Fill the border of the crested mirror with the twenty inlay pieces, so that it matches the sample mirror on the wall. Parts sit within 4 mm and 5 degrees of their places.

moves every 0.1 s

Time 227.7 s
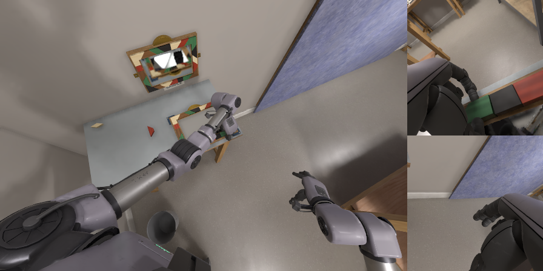C567 R592657258500600500543500590096t515488623i526605624m505606625r484606622l460602603e601617157 L529687333497600506442493581013t515474609i522438610m505455563r488457556l472460551e482621284 E525567

L499503501491500496500t500501500i500499500
hold
Lt500502500i500499500
L500501499500500499500t500502500i500499500
L500498499t500505500i500494500m500500501
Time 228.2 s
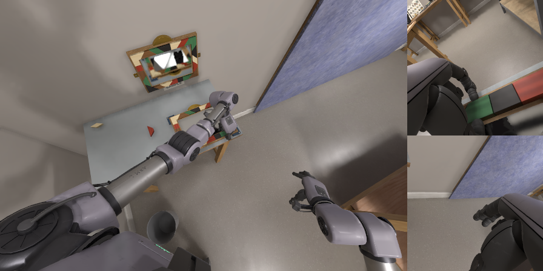C567 R592657258500600500543500590096t515488623i526605624m505606625r484606622l460602603e601617157 L528688333501600498442502582016t515477608i522435610m505455563r488457556l472460551e481616290 E525567

L500494500t500508500i501488499m500501505r500502504l500501504
L502488501t500508500m500502507r500503506
L506484503502500501500t500503500i500495500m500502508r500503507l500501505
L506486503t500499500m500500506r500501506l500501504
L503493501i500501500m500499504l500501504
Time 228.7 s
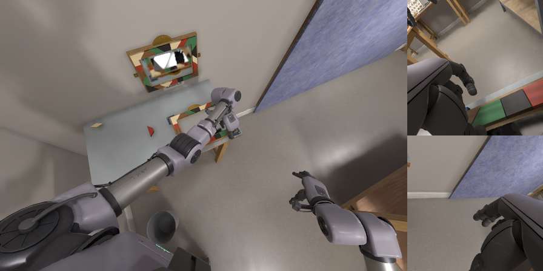C567 R592656258500600500543500590096t515488623i526605624m505606625r484606622l460602603e601617157 L530682334500600500442500582027t515483608i523425610m505457572r489460564l473462557e482617288 E525567

L500498500t500498500
Lr500500501
Lm500500501
B500500503
B499501511
B498502524
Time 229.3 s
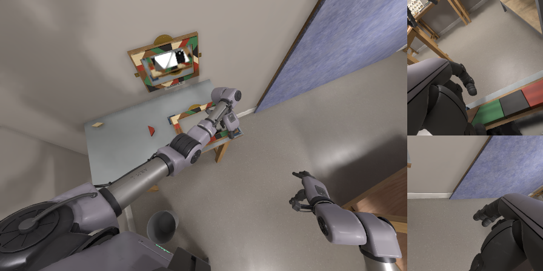C567 R592656258500600500543500590096t515488623i526605624m505606625r484606622l460602603e600617157 L530681334500600500442500582026t515482609i523426610m505456574r489460566l473462559e482617288 E525567

B498504537
B497505548
B496506557
B495507565
B495508572
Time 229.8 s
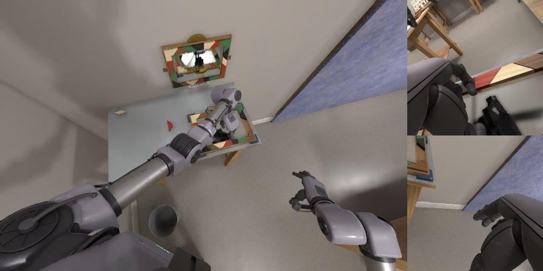C567 R592656258500600500543500590096t515488623i526605624m505606625r484606622l460602603e600617157 L530681334500600500442500582026t515482609i523426610m505456574r489460566l473462559e482617288 E525567

B494509576
B494509578
B494508579
B495507575
B495507571
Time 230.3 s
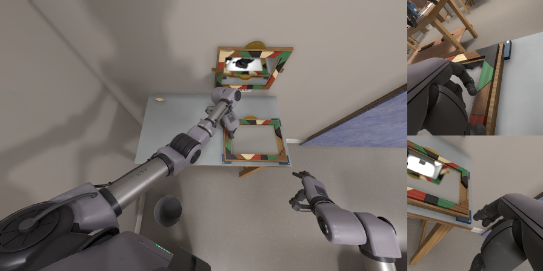C567 R592657258500600500543500590096t515488623i526605624m505606625r484606622l460602603e600617157 L530681334500600500442500581026t515482609i523426610m505456574r489460566l473462559e482617288 E525567

B495507565
B496506555
B497505545
B498504536
B499503523
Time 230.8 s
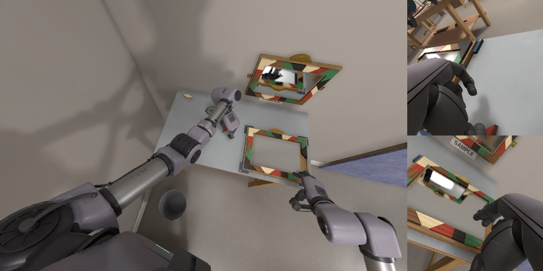C567 R592657258500600500543500590096t515488623i526605624m505606625r484606622l460602603e601617157 L530681334500600500442500582026t515482609i523426610m505456574r489460566l473462559e482617288 E525567

B499501510
hold
hold
hold
hold
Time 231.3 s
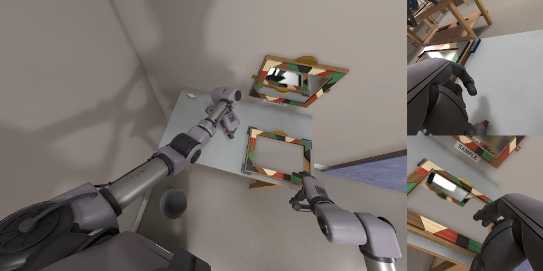C567 R592656258500600500543500590096t515488623i526605624m505606625r484606622l460602603e601617157 L530681334500600500442500582026t515482609i523426610m505456574r489460566l473462559e482617288 E525567

hold
hold
L491492509500490500500
L480484519500478500500
L469484528500468500500
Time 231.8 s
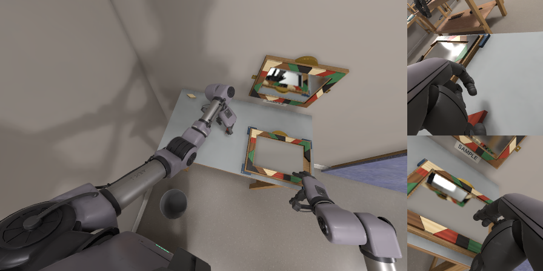C567 R592656258500600500543500590096t515488623i526605624m505606625r484606622l460602603e601617157 L525677339500600500426500568026t515482609i523426610m505456574r489460566l473462559e478622287 E525567

L464488533500461500500
L462492535500458500500
L461494535500457500500
L461496535500458500500
L460498536500457500500
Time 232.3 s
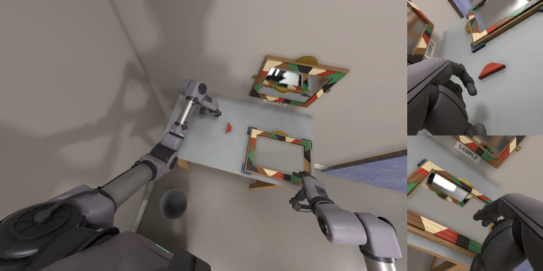C567 R592656258500600500543500590096t515488623i526605624m505606625r484606622l460602603e601617157 L505673358500600499400499498026t515482609i523426610m505456574r489460566l473462559e459634285 E525567

L461500536500457500500
L461502535501457500500
L461504535501457500500
L460506535501457500500
L460508535501457501500
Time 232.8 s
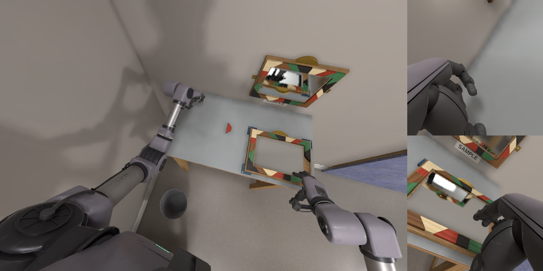C567 R592657258500600500543500590096t515488623i526605624m505606625r484606622l460602603e601617157 L484675377501600499431500427026t515482609i523426610m505456574r489460566l473462559e447638284 E525567

L461509534501458501500
L468507528501464501500
L475506522501472501500
L486504512501485501500
L495502505501494501500
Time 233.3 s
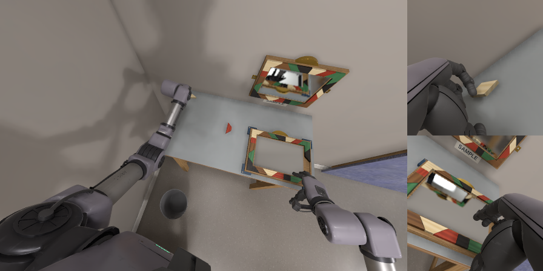C567 R592656258500600500543500590096t515488623i526605624m505606625r484606622l460602603e601617157 L471677388501600500474500404026t515482609i523426610m505456574r489460566l473462559e446637286 E525567

hold
hold
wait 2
L500501499
hold
hold
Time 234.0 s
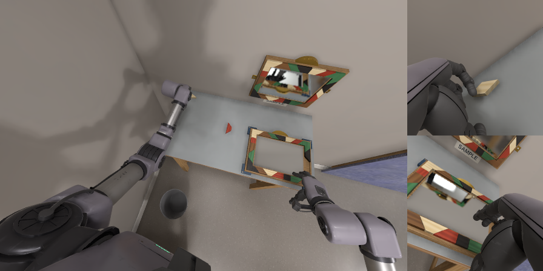C567 R592656258500600500543500590096t515488623i526605624m505606625r484606622l460602603e601617157 L471678388500600500474500403026t515482609i523426610m505456574r489460566l473462559e447637286 E525567

L500500500
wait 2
Lt504498501i500497502m500500501
Lt527483504i502482507m500501515r500501507l500500502
Lt546462496i504455503m500471545r500492533l501501514
Lt546443481i506444491m500418544r497451553l496478540
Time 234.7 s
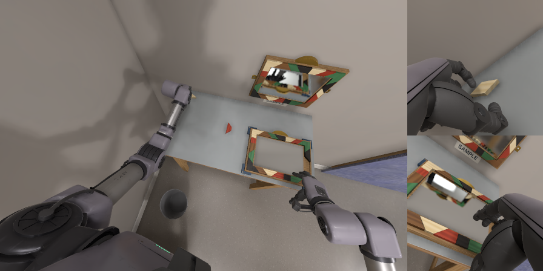C567 R592656258500600500543500590096t515488623i526605624m505606625r484606622l460602603e601617157 L471678388500600500474500403024t553459611i526394617m505446608r489459588l473464568e447637286 E525567

Lt521435466i505453481m500398514r492407532l487435537
Lt495448468i502480488m500423486r492408501l483419511
Li501492493l487441489
Lt491492496i500499499m500493495r498485490
Lt498504506i499506506m500520511r501505504l499497497
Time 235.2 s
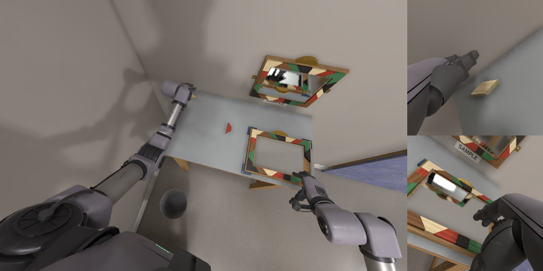C567 R592656258500600500543500590096t515488623i526605624m505606625r484606622l460602603e601617157 L471678388500600500474500403027t559398575i530360600m505352608r481361604l457383590e447637286 E525567

Lt493511513i498516514m500576514r505553518l505522513
Lt485516515i498521516m500603476r508594492l514565507
Lt477517513i498521514m500579442r507588452l516578473
Lt482512508m500533445r503548442l511554452
Lt490507502i499509504
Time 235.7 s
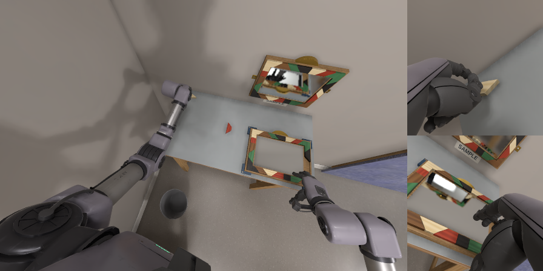C567 R592656258500600500543500590096t515488623i526605624m505606625r484606622l460602603e601617157 L471678388500600500474500403000t536419595i527387620m505460568r489464567l473465564e447637286 E525567

Lt497504500m500500493r500500490
Lt498503500r500499494l500500495
L500506502503500499500l500500498
L501515505510500497500
L501522506514500496500
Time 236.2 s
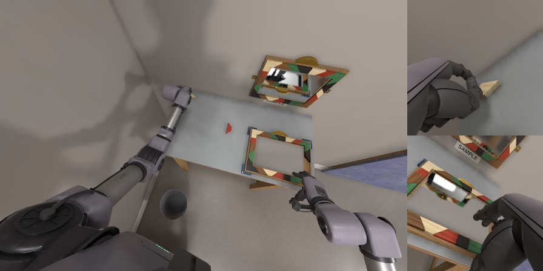C567 R592656258500600500543500590096t515488623i526605624m505606625r484606622l460602603e601617157 L471682390502600509474509404000t533422595i526390621m505460564r489463559l473464555e446638284 E525567

L501524504515500496500
L502521505513500497500
L502516505509500498500
L501512505505500499500
L500509504
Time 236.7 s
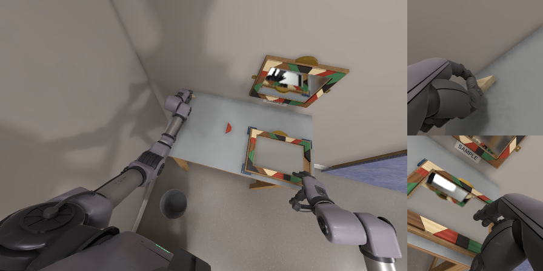C567 R592656258500600500543500590096t515488623i526605624m505606625r484606622l460602603e601617157 L472691393506597525475525407000t533422595i526390621m505460564r489463559l473464555e445641280 E525567

L500507501
L500504498
L499502493
L497500488
L495500484
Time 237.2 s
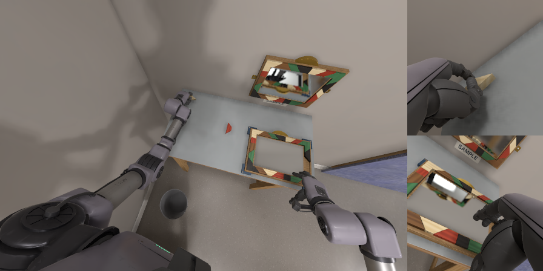C567 R592656258500600500543500590096t515488623i526605624m505606625r484606622l460602603e601617157 L472692389506597525475526407000t533422595i526390621m505460564r489463559l473464555e444643278 E525567

L495501482
L496496487498500500500
L499487496496500501500
L500477502492500502500
L501472502487500503500
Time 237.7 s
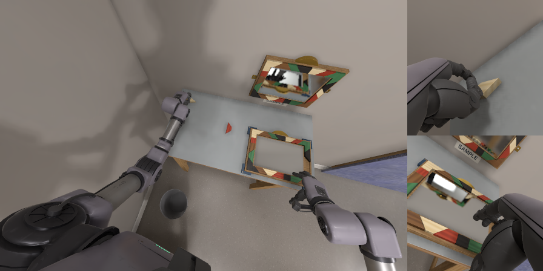C567 R592656258500600500543500590096t515488623i526605624m505606625r484606622l460602603e601617157 L470686385504598517475517405000t533422595i526390621m505460564r489463559l473464555e442645275 E525567

L500472500485501504500
L500477500487501503500
L500484501490500502500
hold
L501498500498500501500
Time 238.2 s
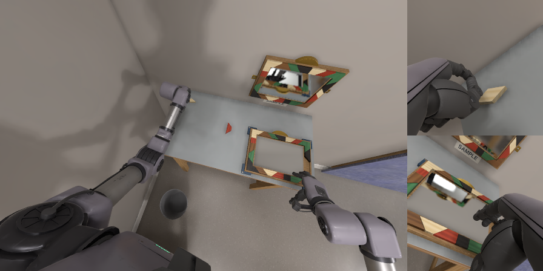C567 R592656258500600500543500590096t515488623i526605624m505606625r484606622l460602603e601617157 L470677385500600500474500403000t533422595i526390621m505460564r489463559l473464555e445639283 E525567

hold
hold
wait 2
L500500501
hold
hold
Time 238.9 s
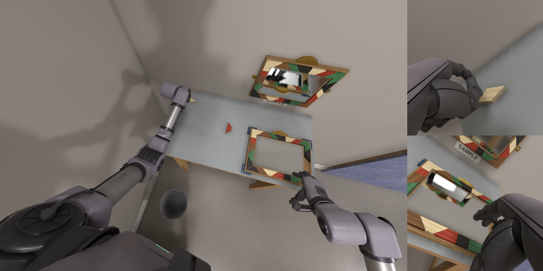C567 R592656258500600500543500590096t515488623i526605624m505606625r484606622l460602603e601617157 L470677385500600500474500404000t533422595i526390621m505460564r489463559l473464555e445639284 E525567

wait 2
Lt500506508i500501501
Lt497528524i500502502m500499503r500499501
Lt491556531i499504503m500499505r500498504l500499502
Lt485577521i500505503m500497508r500499504l500499503
Lt485562506m500498506r500499505l500499504
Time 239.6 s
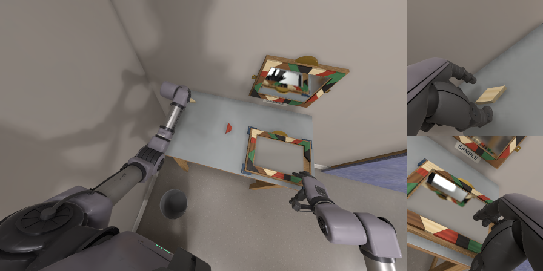C567 R592656258500600500543500590096t515488623i526605624m505606625r484606622l460602603e601617157 L470677385500600500474500404032t525473627i526393624m505459569r489461562l473463556e445639284 E525567

Lt490539497m500498505r500499504l500499503
Lm500499503
hold
L501500502500501500500t500496501i500501501
L504502511500508500500t500492501i500505501
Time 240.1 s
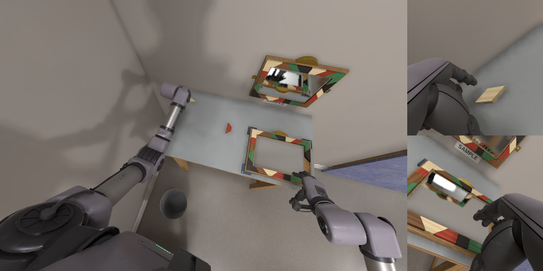C567 R592656258500600500543500590096t515488623i526605624m505606625r484606622l460602603e601617157 L470677385500600500473500404070t515511623i526396625m505457574r489460566l473462559e445639284 E525567

L507505521500516500500t499489501i499508501
L508508526501520500500t499489500i499509500
L508510525501520500500i499510500
L505507514500512500500t500496499i499510495
L502502505t500498496i499510491
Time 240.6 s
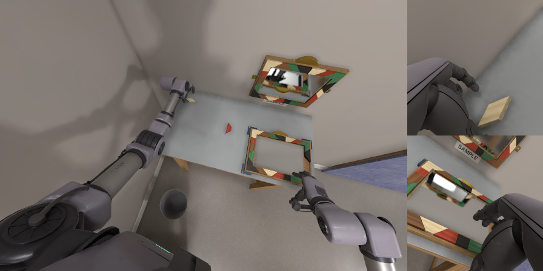C567 R592656259500600500543500590096t515488623i526605624m505606625r484606622l460602603e601617157 L474681396499600500446499416047t515496625i524411625m505457574r489460566l473462559e447627297 E525567

Lt500495492i499510487
Lt500492488i499509488
Lt501491486i500504493
Lt501494492i500504497
Lt500496495
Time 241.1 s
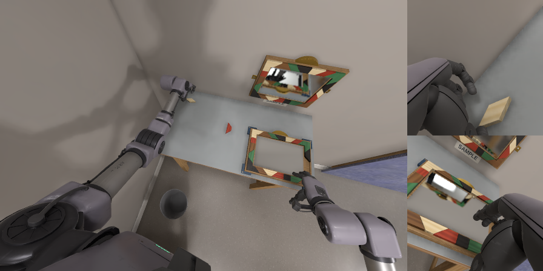C567 R592656258500600500543500590096t515488623i526605624m505606625r484606622l460602603e601617157 L474681396500600500446500416029t516485610i524424610m505457574r489460566l473462559e448627297 E525567

Lt500499500
Lt500495500i500505499m500500498r500499499l500500499
Lt500498500i500500501m500499500r500499500l500500501
Lt500498499i500502500m500500499l500500501
Lm500500501r500500501l500500501
L503505499t500496500i500504500
